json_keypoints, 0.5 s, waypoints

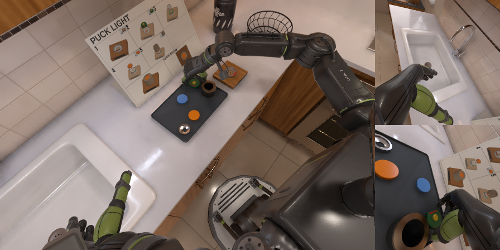R 602 -56 24, 14 -7 -99, 51 86 1, 39, tips 15 10 125, 15 84 125, 6 43 74, -10 40 66, -21 39 60. L 305 376 350, 80 -19 -56, 0 -95 32, 96, tips 15 12 123, 21 -106 124, 4 -106 125, -13 -107 122, -28 -104 102. Base. Camera 183 267 684, 38 -24 -90, -62 -78 -5
{"right": {"points": [585.7, -47.3, 142.8, 586.9, -81.3, 24.0, 616.9, -30.6, 24.4], "thumb": [15.1, 9.8, 124.6], "index": [15.4, 83.9, 125.3], "middle": [5.8, 43.3, 74.2], "ring": [-9.7, 40.3, 66.3], "little": [-21.3, 39.1, 60.0]}, "left": {"points": [208.8, 398.9, 417.9, 304.8, 320.7, 368.5, 305.3, 430.8, 331.7], "thumb": [15.0, 12.0, 123.1], "index": [21.1, -105.6, 124.2], "middle": [3.9, -106.2, 125.3], "ring": [-12.6, -106.9, 121.5], "little": [-28.1, -104.4, 102.2]}, "base": [0.0, 0.0, 0.000]}

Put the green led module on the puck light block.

{"right": {"points": [586.0, -47.3, 136.4, 587.1, -81.4, 17.6, 617.3, -30.5, 18.0], "thumb": [15.2, 10.1, 124.8], "index": [15.4, 84.1, 125.3], "middle": [5.8, 43.4, 73.7], "ring": [-9.7, 40.3, 65.6], "little": [-21.2, 39.1, 60.5]}, "left": {"points": [208.4, 398.8, 417.9, 304.4, 320.7, 368.5, 305.0, 430.7, 331.8]}}
